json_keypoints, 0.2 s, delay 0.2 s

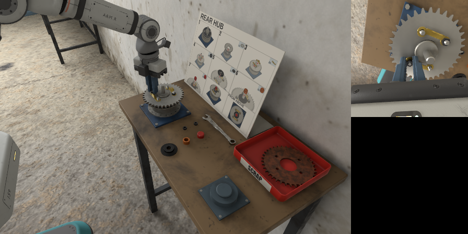R 673 152 96, 0 0 -100, 55 -83 0, 12. Base. Camera 498 -594 605, 25 72 -65, 93 -36 -4
{"arm": {"points": [673.7, 152.5, 216.1, 664.5, 165.7, 96.1, 682.3, 138.8, 96.1]}, "base": [0.0, 0.0, 0.000]}

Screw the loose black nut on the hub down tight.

{"arm": {"points": [674.3, 152.9, 216.6, 659.1, 171.0, 96.6, 688.8, 134.3, 96.6]}, "base": [-0.1, 0.0, 0.000]}
